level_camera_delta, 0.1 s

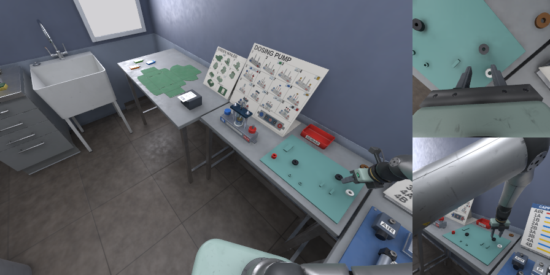R 625 657 345, 0 96 29, 100 0 -2, 44. Base. Camera 730, 0 74 67, 100 0 0

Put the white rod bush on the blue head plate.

R521524480499500499500 B500500500
